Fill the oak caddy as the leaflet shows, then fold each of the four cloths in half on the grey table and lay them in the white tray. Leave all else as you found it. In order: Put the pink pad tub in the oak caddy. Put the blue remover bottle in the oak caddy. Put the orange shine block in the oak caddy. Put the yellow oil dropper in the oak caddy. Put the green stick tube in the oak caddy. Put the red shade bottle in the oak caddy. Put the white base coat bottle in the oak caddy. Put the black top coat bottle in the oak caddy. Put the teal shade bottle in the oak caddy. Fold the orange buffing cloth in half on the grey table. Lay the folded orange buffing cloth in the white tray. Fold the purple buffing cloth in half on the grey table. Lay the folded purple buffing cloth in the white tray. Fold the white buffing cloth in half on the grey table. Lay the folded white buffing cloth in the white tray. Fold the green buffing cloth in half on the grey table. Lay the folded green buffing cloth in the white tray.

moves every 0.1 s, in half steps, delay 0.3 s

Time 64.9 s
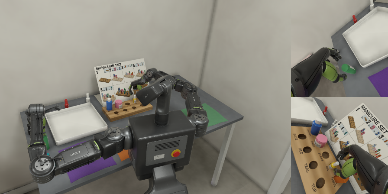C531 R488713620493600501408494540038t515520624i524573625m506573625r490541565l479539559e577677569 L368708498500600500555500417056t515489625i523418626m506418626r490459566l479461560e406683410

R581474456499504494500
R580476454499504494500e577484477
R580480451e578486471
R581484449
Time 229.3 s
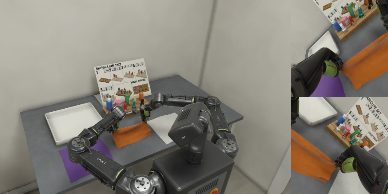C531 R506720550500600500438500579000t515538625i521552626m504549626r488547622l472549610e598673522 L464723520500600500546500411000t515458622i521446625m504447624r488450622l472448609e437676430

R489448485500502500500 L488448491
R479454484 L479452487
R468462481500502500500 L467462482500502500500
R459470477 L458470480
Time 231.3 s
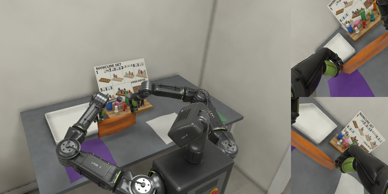C531 R488696539500600500441500581000t515538625i521552626m504549626r488547622l472549610e580660517 L445698511500600500542500409000t515458622i521446625m504447624r488450622l472448609e432667417

hold
hold
hold
hold
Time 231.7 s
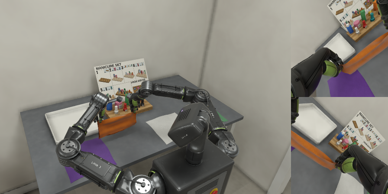C531 R488696539500600500441500581000t515538625i521552626m504549626r488547622l472549610e580660517 L445698511500600500542500409000t515458622i521446625m504447624r488450622l472448609e432667417

hold
hold
hold
hold
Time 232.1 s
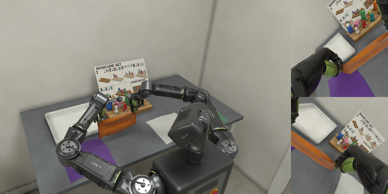C531 R488696539500600500441500581000t515538625i521552626m504549626r488547622l472549610e580660517 L445698511500600500542500409000t515458622i521446625m504447624r488450622l472448609e432667417

hold
hold
hold
hold
hold
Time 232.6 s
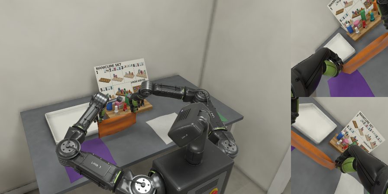C531 R488696539500600500441500581000t515538625i521552626m504549626r488547622l472549610e580660517 L445698511500600500542500409000t515458622i521446625m504447624r488450622l472448609e432667417

B504503500
B511509500
B521517500
B530524500
B537530500
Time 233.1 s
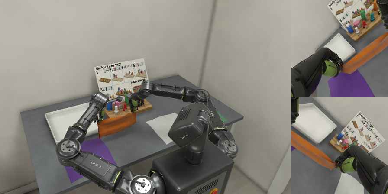C531 R488695539499600500441499581000t515538625i521552626m504549626r488547622l472549610e580660517 L444698511500600500542500409000t515458622i521446625m504447624r488450622l472448609e431667418

B543535500
B548539500
R501498497 B550540500
B550540501
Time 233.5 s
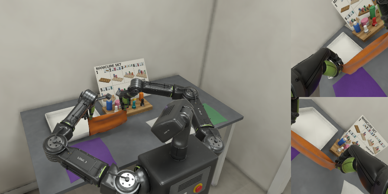C531 R474696544500600500441500581000t515538625i521552626m504549626r488547622l472549610e565660523 L430698516500600500542500409000t515458622i521446625m504447624r488450622l472448609e417667423

B549540501
L505494497 B547538500
B542533500
B535528500
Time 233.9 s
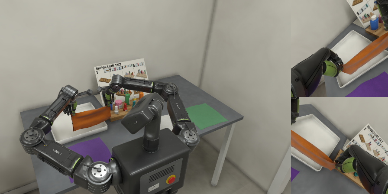C531 R444696555500600500441500581000t515538625i521552626m504549626r488547622l472549610e540660532 L401698527500600500543500410000t515458622i521446625m504447624r488450622l472448609e391667432

B527522500
B518515500
R507496496500500500500 B509507500
hold
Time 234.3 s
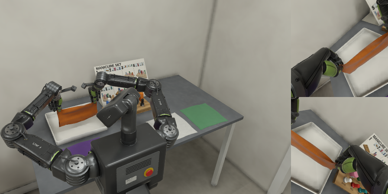C531 R425696562500600500441500581000t515538625i521552626m504549626r488547622l472549610e518660540 L381699534501600500543499410000t515458622i521446625m504447624r488450622l472448609e369667440

L506496499501500502500
hold
hold
hold
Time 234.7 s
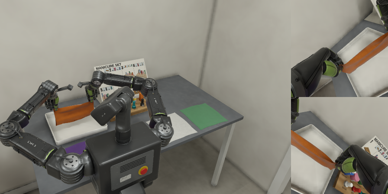C531 R420696564500600500441500581000t515538625i521552626m504549626r488547622l472549610e512660542 L376698536500600500542500409000t515458622i521446625m504447624r488450622l472448609e363667442

hold
hold
hold
hold
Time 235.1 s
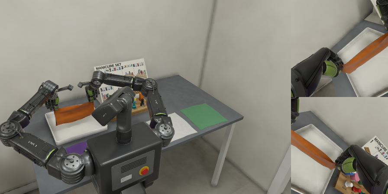C531 R420696564500600500441500581000t515538625i521552626m504549626r488547622l472549610e511660542 L376698536500600500543500410000t515458622i521446625m504447624r488450622l472448609e363667442

hold
hold
hold
hold
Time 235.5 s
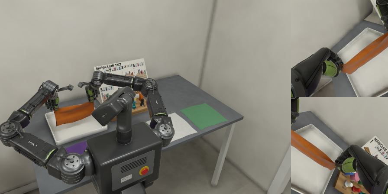C531 R420696564500600500441500581000t515538625i521552626m504549626r488547622l472549610e511660542 L376698536500600500542500409000t515458622i521446625m504447624r488450622l472448609e363667442

hold
hold
hold
hold
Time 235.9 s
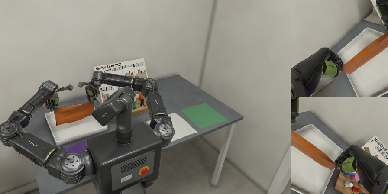C531 R420696564500600500441500581000t515538625i521552626m504549626r488547622l472549610e511660542 L376698536500600500542500409000t515458622i521446625m504447624r488450622l472448609e363667442

hold
hold
R496500509503500501500 L496500509503500501500
R488502523505500504500 L488502523506500503500
R482504536508500507500 L482504536507498505500
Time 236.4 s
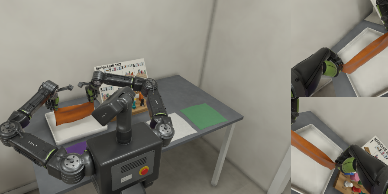C531 R420696564500600500441500581000t515538625i521552626m504549626r488547622l472549610e511660542 L376698536500600500542500409000t515458622i521446625m504447624r488450622l472448609e363667442

R477506544511502507500 L477504544510498506500
R476506546511502507500 L476504546513498506500
R475506545509500508500 L475504545513498506500
R476504546511500507500 L473504546513498506500
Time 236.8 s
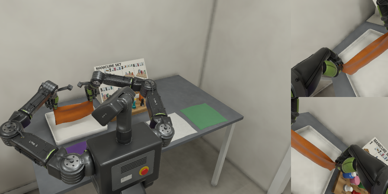C531 R417697568498600503441496581000t515538625i521552626m504549626r488547622l472549610e510661542 L374699541498600503543504410000t515458622i521446625m504447624r488450622l472448609e364668444

R476506546512502509500 L474504547513498506500
R476506546512502509500e475510493 L476504546513498506500e512506525
R475506545512502509500 L476506546513498506500
R477512544515500510500 L477510544516498507500
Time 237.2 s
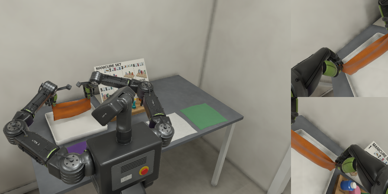C531 R411698579493599511442487580000t515538625i521552626m504549626r488547622l472549610e505665542 L368700551494599512544514411000t515458622i521446625m504447624r488450622l472448609e366671449

R479524540516500512500 L478522538517500509500
R482534533518502515500 L481532532520500511500
R488542523520500514500 L487542521520498511500
R501546502515500510500 L499546503517500509500
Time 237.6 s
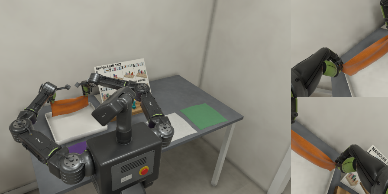C531 R406700588487597519444478580000t515538625i522552626m504549626r488547622l472549610e500668541 L362702561490597520544522413000t515458622i521446625m504447624r488450622l472448609e369673455

R514546480508500507500e523522512 L512546484510500506500
R519540466505500504500e529514511 L521542469506500503500
R524534461 L525536463
R525534460501500502500 L525536460
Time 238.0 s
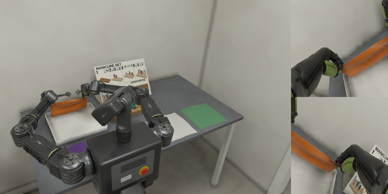C531 R402709595478592532447462576000t515538625i522552626m504549626r488547622l472549610e501674542 L358711567483592534542538418000t515458622i521446625m504447624r488450622l472448609e368680454

R525536460 L526536462500500500500
R525536460 L525534463e489514476
R524534458500500500500e519514505 L526534462
R524534458e516514504 L525534460501500502500
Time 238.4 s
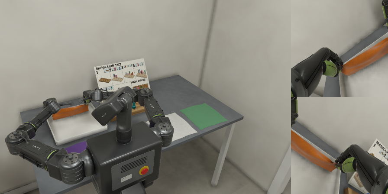C531 R406718587476591534448459574000t515538625i522552626m504549626r488547622l472549610e508678545 L363720560481591537541541419000t515458622i521446625m504447624r488450622l472448609e364686447

R524528461e514514504 L525532463
R520532463500500500500e511518503 L524534465500500500500
R517526469e506514503 L521526472
R514520476 L518520478
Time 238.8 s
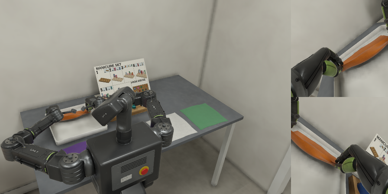C531 R411725579476591534448458574000t515538625i522552626m504549626r488547622l472549610e513681546 L368727552481591538541542419000t515458622i521446625m504447624r488450622l472448609e361689441

R509512483 L513514486
R504506491 L507506492
hold
hold
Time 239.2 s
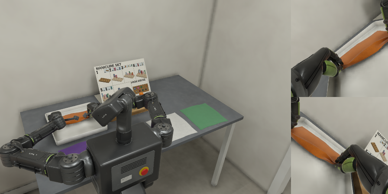C531 R414732572476591535448458574000t515538625i522552626m504549626r488547622l472549610e515684547 L372734546481591538541542419000t515458622i521446625m504447624r488450622l472448609e360693437

hold
hold
hold
L504496500
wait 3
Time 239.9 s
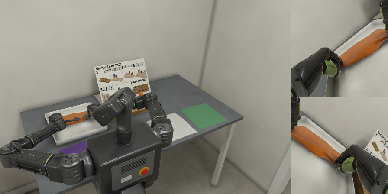C531 R415733571476591534448458574000t515538625i522552626m504549626r488547622l472549610e515685547 L373735545481591538541542419000t515458622i521446625m504447624r488450622l472448609e360694437

R502496496499500498500t502520492i499490496m500496497r499502500l499502500 L502496499499500498500t502489496i499507498m501500500r500497500l500498500
R502494496496500498500t501504498i500504500m499509500r499508500l498513501 L504496500496500498500t501503500i500495500m500490501r500492500l498490501
R500494496495500496500t500485500i499519500m499520500r498527502l499525501 L506494499494500497500t500520502i500482501m500479502r500481501l499477501
R500492496494500497500t500478500i499522500m500525501r499528501l501526500 L505492497492500498500t500525502i500481500m500482501r500478500l501477500
R501490495492500493500t500477500i499518499m500517499r501519499 L505490497491500496500t500521501i500483500m500485500r500485499l502484499
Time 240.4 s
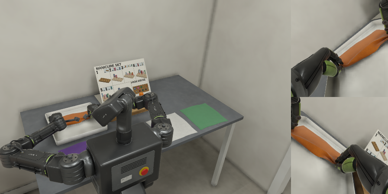C531 R415733571476591534448458574000t515538625i522552626m504550626r488548622l472549610e515685546 L373735545481591537541542419000t515458622i521445625m504447624r488450622l472448609e360694437

R504488495489500493500t500489500i500510499m500510499r502508498l502508498 L505488497490500494500m500493500r500490499l502492499
R504482495489500493500i500504499m500503499 L504482495487500494500t500504500r500494500
R504478495489500493500 L506478494487500494500
R506470494489500493500 L508470493490500494500
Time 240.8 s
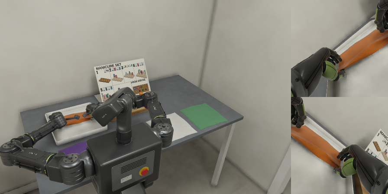C531 R415732570480593529446464576039t515520625i521573626m504574626r486575623l472577610e514683546 L374734544484593532542536417039t515480624i521426625m504427625r487428622l472424610e360692438

R512466493489500493500 L511466491487502494500
R524458489488498491500e509466499 L521458488484504493500
R532456484484496488500e521462500 L531456482483504491500
R544464479484496488500 L543464478484502493500
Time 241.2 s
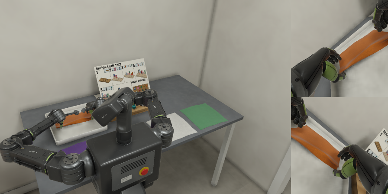C531 R416728569485597521444474579046t515516625i521577625m504577625r488578621l473580609e514679546 L375730543488596524544526414046t515484624i521423625m504423625r487422622l473420610e360687440

R552480474487496489500 L549480474485502495500
R557488474491498492500 L554488473487504494500
R557492474492498493500 L556492472487504494500
R551494477490498494500 L550494475490502494500e507482512
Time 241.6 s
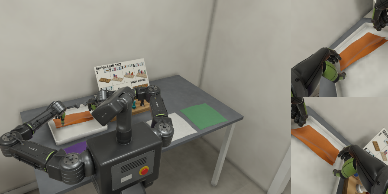C531 R421721566491599512442485580046t515516625i521577625m504577625r488578621l473580609e519672546 L380723540494599514543515411046t515484624i521423625m504423625r487422622l473420610e361681442

R544494479492498493500e534490499 L544494479491502496500e507484512
R534496483494498494500 L532496484
R524494489495498496500 L522494490496500498500
R512498493 L512498493
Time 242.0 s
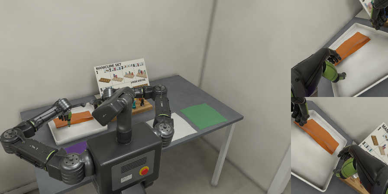C531 R434718560497600504439495579046t515516625i521577625m504577625r488578621l473580609e528671547 L393721533498600504541504409046t515484624i521423625m504423625r487422622l473420610e362678444

hold
hold
hold
hold
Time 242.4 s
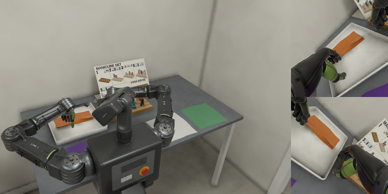C531 R439718557500600500438500579046t515516625i521577625m504577625r488578621l473580609e532669546 L398720531500600500541500409046t515484624i521423625m504423625r487422622l473420610e363677445

hold
R499498498 L499498498
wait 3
B497501500
B489504500
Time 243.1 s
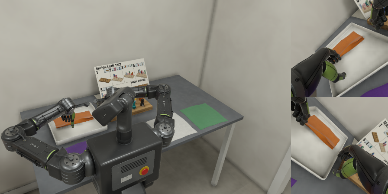C531 R439718557500600500438500579046t515516625i521577625m504577625r488578621l473580609e532669546 L398720531500600500541500409046t515484624i521423625m504423625r487422622l473420610e363677445

B476509500
B464514500
B454518500
B447521500
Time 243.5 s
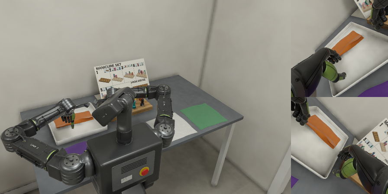C531 R440719555500600499438501579046t515516625i521577625m504577625r488578621l473580609e532669544 L398721529500600500541500409046t515484624i521423625m504423625r487422622l473420610e363677443

L499500498 B443523500
B441523500
B443522500
B447521500
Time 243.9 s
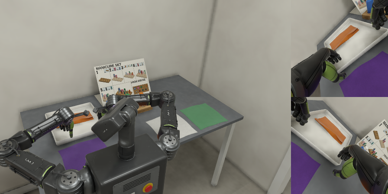C531 R444718532500600500438500579046t515516625i521577625m504577625r488578621l473580609e536669525 L402720506500600500541500409046t515484624i521423625m504423625r487422622l473420610e367677423

B454518500
B463515500
B475510500
B487505500
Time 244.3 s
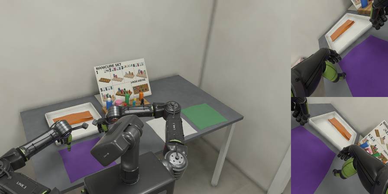C531 R448718507500600500438500579046t515516625i521577625m504577625r488578621l473580609e540669499 L407720480500600500541500409046t515484624i521423625m504423625r487422622l473420610e371677398

hold
hold
hold
hold
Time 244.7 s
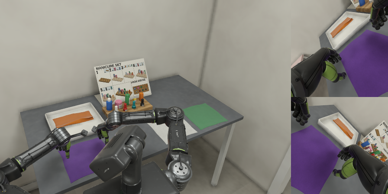C531 R450718496500600500438500579046t515516625i521577625m504577625r488578621l473580609e542669486 L408720470500600501541501409046t515484624i521423625m504423625r487422622l473420610e373677385

hold
hold
hold
hold
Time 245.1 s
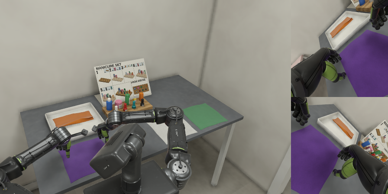C531 R449718497500600500438500579046t515516625i521577625m504577625r488578621l473580609e542669486 L408720471500600500541500409046t515484624i521423625m504423625r487422622l473420610e373677385

R502514503 L498516497500496500500
R504532507 L494532494498494501500
R503544505 L495544496
R501546502 L499548498500498500500
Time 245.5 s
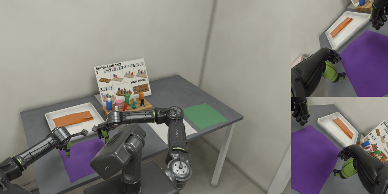C531 R450718497500600500438500579046t515516625i521577625m504577625r488578621l473580609e542669486 L408720471500600500541500409046t515484624i521423625m504423625r487422622l473420610e373677385

R502544499501500502500 L501546497
R501540497 L501540497
R501530497 L502530499
R501522497 L502522499
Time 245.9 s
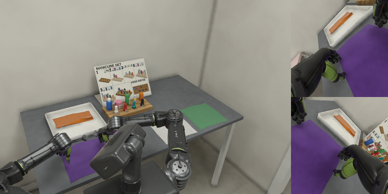C531 R450727499500600500438500579046t515516625i521577625m504577625r488578621l473580609e543674487 L407729470500600499544500410046t515484624i521423625m504423625r487422622l473420610e373682385

R501514497 L502516499
R501510497 L501510497
R502504499 L501504497
R502502499e500494500 L499502498
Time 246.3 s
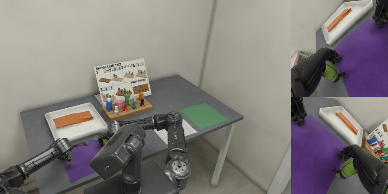C531 R450735499500600500438500579046t515516625i521577625m504577625r488578621l473580609e542678487 L408737470500600500544500410046t515484624i521423625m504423625r487422622l473420610e373686385

hold
hold
hold
L502500499
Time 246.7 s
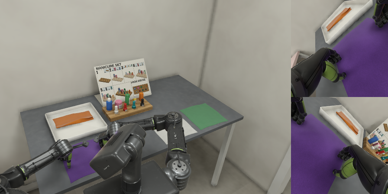C531 R450736499500600500438499579046t515516625i521577625m504577625r488578621l473580609e542679487 L407738470500600500544500410046t515484624i521423625m504423625r487422622l473420610e373687385

Rm500501500
Rt500500499
Lm500499500
Lt500499500
hold
Rt500505500i500494500m500495500r500494500l500493500 Lt500493500i500505500m500505500r500506500l500504500
Rt500511500i500488500m500489500r500488500l500487500 Lt500488500i500512500m500511500r500512500l500510500
Rt500511500i500488500m500488500r500488500 Lt500488500m500512500r500512500l500510500
Rt500501500i500499500m500499500r500495500l500497500 Lt500496500i500501500m500501500r500504500l500505500
Rt500506499i500497499m500499499r500496500l500497500 Lt501489498i500504499m500503499r500504500l500505500
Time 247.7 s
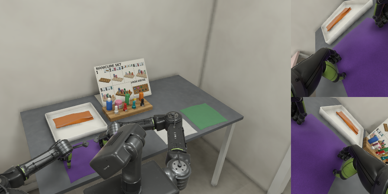C531 R450736499500600500438500579044t515517624i521576625m504577625r488577621l473578609e542678487 L407738470500600500544500410045t515483624i521423625m504423625r487423622l473421610e373687385

Rt500502500i500498500m500496500r500499500l500499500 Lt502483495i499508498m500504498r500503500l500505500
Rm500496500 Lt502482495
Rt500499501i500501501m500499501r500499500l500499500 Li500506499m500504500r500502500l500503500
Rt500505499i500497499m500499499r500496500l500496500 Li500503499m500503500r500502500l500502500
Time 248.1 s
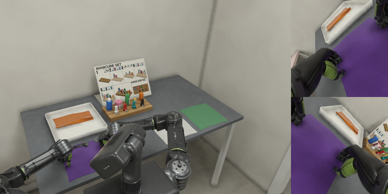C531 R450736499500600500438500579028t515525624i521568625m504569625r488566622l473568609e542678487 L408738470500600500544500410028t515474624i521432625m504431625r487434622l473431610e373687385

Rt500502500i500499500m500498500r499500500l500500501 Lt500498500i500503500r500503500l500502500
Rt500505499i500496499r500496500l500496500 Lm500502500r500503500l500503500
Rt501509498i500494499m500497500 Lt499502501i500501500
Rt501512497i500492498m500496499r500496500 Lt499504502i500500501r500503500l500503500
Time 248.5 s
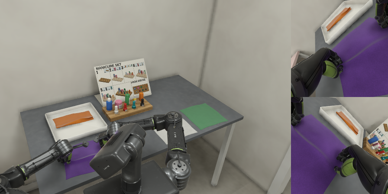C531 R450736499500600500438500579022t515529624i521565625m504567625r488564622l472565609e542678487 L407739470500600500544500410004t517457620i521441623m504437624r487437622l473436610e373687385

Rt499496501i500503501m500499500r500504500l500504500 Lt499505503i500499501m500500501
Rm500501500l500505500 Lt499505502i500498501
Li500499500r500502500l500502500
Rt500496501 Lt499508502i501494501m500496501r500493500l500493500
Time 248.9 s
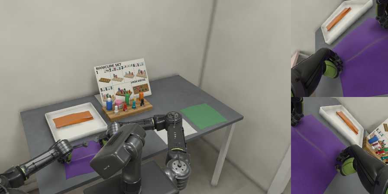C531 R450736499500600500438500579007t516538622i521558624m504563625r488560622l472562609e542678487 L407739470500600500544500410004t516459621i521441624m504439624r487441622l472439610e373687385

Ri500502500 Li501494501l501494499
Ri500502500 Lt500506501m500496501l500494499
Lt500504500m500497500
Lm500497500
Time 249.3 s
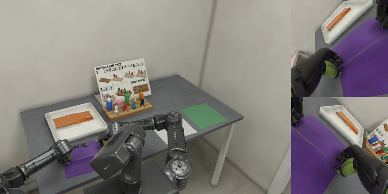C531 R450736499500600500438500579018t515530624i521563625m504564625r487565622l472566609e542678487 L407739470500600500544500410009t515464623i521441625m504439625r487443622l472441610e373687385

L502498499t500503500i500498500
Lt500499500i500501500m500500501r500503500l500502500
R501494497 Lt500496500i500504500m500504500r500506500l500504500
R502490496 Lm500505500
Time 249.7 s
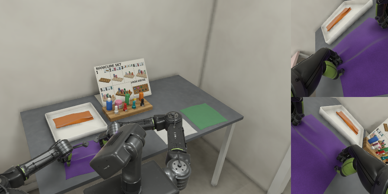C531 R450736499500600500438500579020t515529624i521565625m504564625r487565622l472567609e542678487 L407738470500600500544500410019t515470624i521436625m504436625r487435622l472434609e373687385

R502490496 Lt500496500i500505500m500506500r500506500l500504500
L501498497t500496500i500505500m500505500r500506500l500504500
Li500505500m500506500r500506500l500504500
Ri500499500 Lt500496500i500505500m500506499r500506499l500504500
